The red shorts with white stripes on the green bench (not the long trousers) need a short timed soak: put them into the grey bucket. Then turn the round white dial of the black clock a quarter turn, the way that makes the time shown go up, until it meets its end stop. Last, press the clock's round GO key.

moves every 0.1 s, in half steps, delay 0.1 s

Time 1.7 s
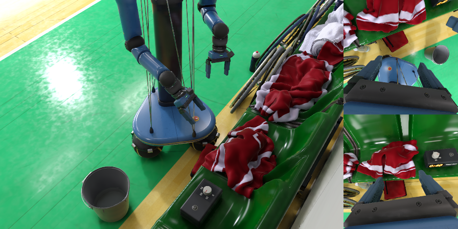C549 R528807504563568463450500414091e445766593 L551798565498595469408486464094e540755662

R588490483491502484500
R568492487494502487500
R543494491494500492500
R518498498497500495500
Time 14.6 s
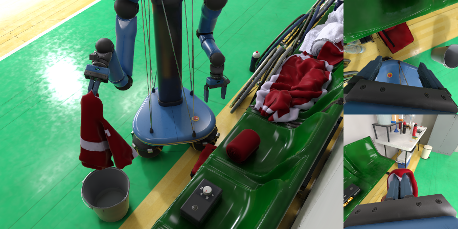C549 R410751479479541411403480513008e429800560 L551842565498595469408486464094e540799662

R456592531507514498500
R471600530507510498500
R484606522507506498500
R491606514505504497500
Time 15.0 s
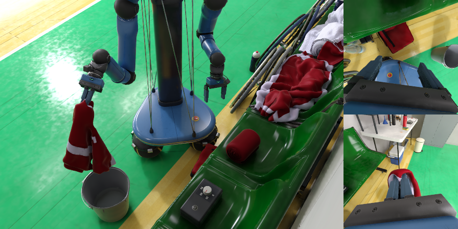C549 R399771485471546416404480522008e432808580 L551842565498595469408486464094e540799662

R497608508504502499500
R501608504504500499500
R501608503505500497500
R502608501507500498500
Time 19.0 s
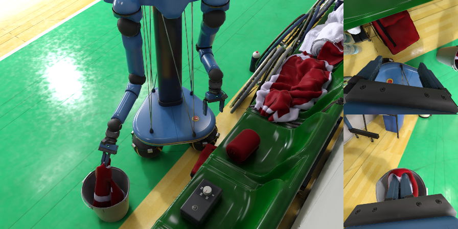C549 R399893488473562426404482520008e441837604 L550870565498595469408486464094e540826662

R500536500e500540500 L500538500e500540500
R500538500e500540500 L500540500e497540501
R500538500e500540500 L500540500e498540499
R500536500e500540500 L500536500e498540499
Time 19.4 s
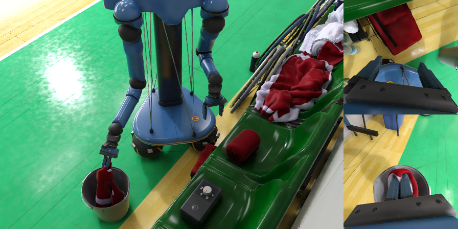C549 R399902488473562426404482520008e441846604 L551879565498595468408486464094e540835662

R500538500e500540500 L500538500e500540500
R500538500e500540500 L500538500e499540502
R500540500e500540500 L500540500e497540501
R500540500e500540500 L500540500e497540501
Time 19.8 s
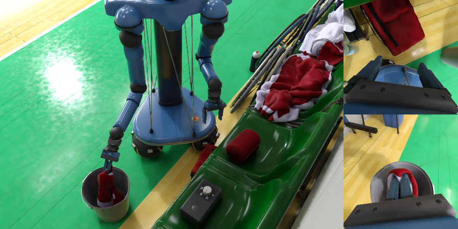C549 R399911488473562426404482520008e441855604 L550888565498595469408486464094e540843662

R500540500e500540500 L500540500e499540502
R500538500e500540500 L500538500e499540502
R499536502e501540503 L500538500e498540499
R499538502e501540503 L500538500e498540499
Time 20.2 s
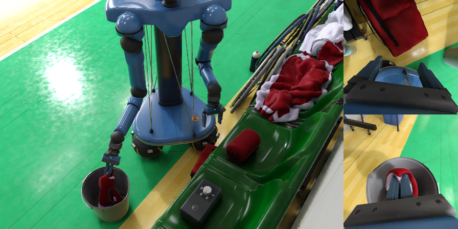C549 R398920488473562426404482520008e441864604 L551897565498595468408486464094e540852662

R500540500e500540500 L500540500e499540502
R500540500e500540500 L500540500e499540502
R500538500e500540500 L500538500e499540502
R500536500e500540500 L500536500e498540499
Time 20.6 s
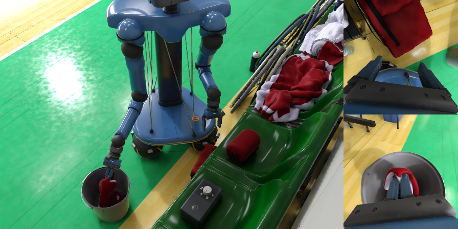C549 R398929488473562426404482520008e441873604 L551906565498595468408486464094e540861662

R500530500e501540503 L500532500e498540499
R500522500e501536503 L500524500e498536499
R500514500e501522503 L500514500e500524500
R500508500 L500506500
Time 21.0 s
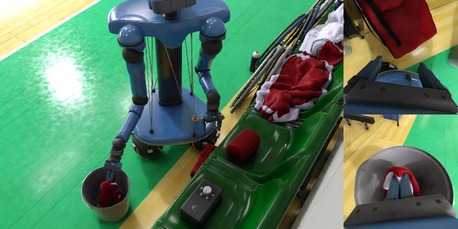C549 R398936488473562426404482520008e441881605 L551913565498595469408486464094e540870662

hold
R500500500
hold
hold
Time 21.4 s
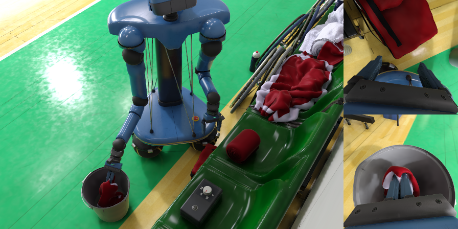C549 R398937488473562426404482520008e441882605 L551913565498595469408486464094e540871661

hold
hold
hold
R500500500500500500540
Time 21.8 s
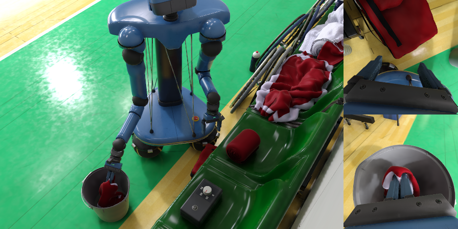C549 R398937488473562426404482520008e441882605 L551914565498595469408486464094e540871661

R500500500500500500540
R500500500500500500540
R500500500500500500540
R500500500500500500540
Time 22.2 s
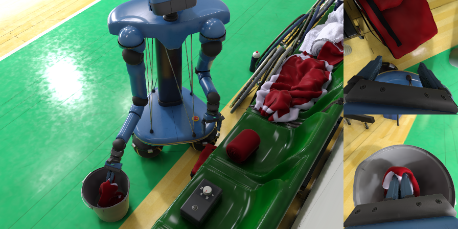C549 R398937488473562426404482520022e441882604 L551914565498595469408486464094e540871662

R500500500500500500527
hold
hold
hold
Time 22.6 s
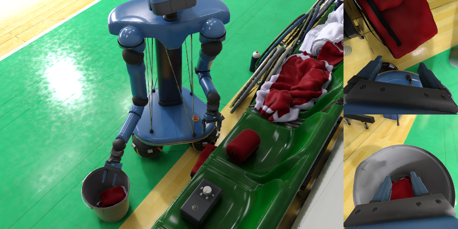C549 R398937488473562426404482520056e441882604 L551914565498595469408486464094e540871662

hold
hold
hold
hold
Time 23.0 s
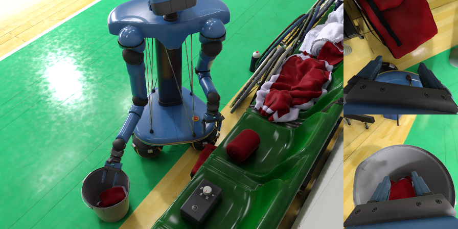C549 R398937488473562426404482520056e441882604 L551914565498595469408486464094e540871662

hold
R510470497503486510500
R520440492506470519500
R528420486508460526500
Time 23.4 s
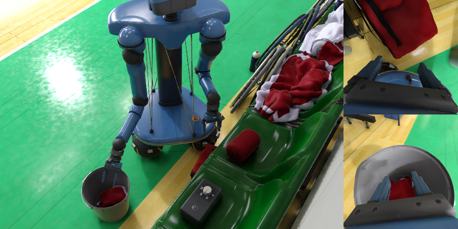C549 R399934488474562426404479516056e441882605 L551914565498595469408486464094e540871662

R533414484509456530500
R538412481508452532500
R542416481506450534500
R546420477504450533500
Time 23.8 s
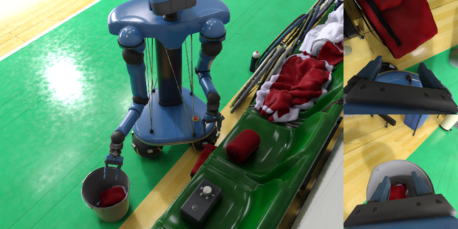C549 R407916485486562423411458483056e441882605 L551914565498595469408486464094e540871662

R548424476502450532500
R550428477500450532500
R552434477500450532503
R555438476500450532500
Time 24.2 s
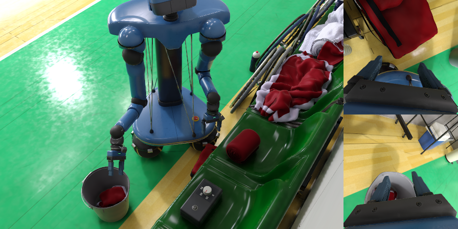C549 R417899480500561421437438452056e440882601 L551914565498595469408486464094e540871662

R555440474497450533500
R557444475494450532500
R560446474494450530500
R562448472492450529500
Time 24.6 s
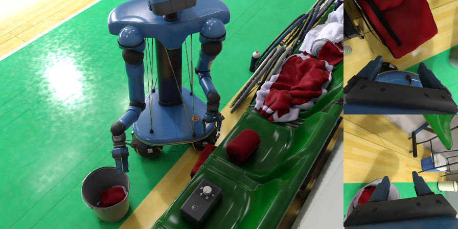C549 R430886475515561422476426437059e438882592 L551914565498595469408486464094e540871662

R565450471490450528500
R567450472490450530500
R567450472488450530500
R567450472487450527500
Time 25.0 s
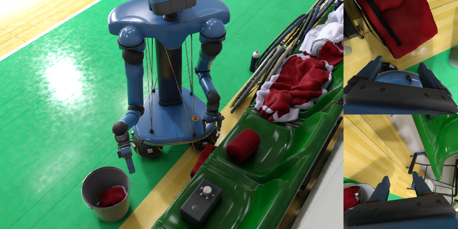C549 R446873468532561427523421444059e437879576 L551914565498595469408486464094e540871662

R566450474485450526500
R566448474484450528500
R567448472482452528500
R568452473481452525500
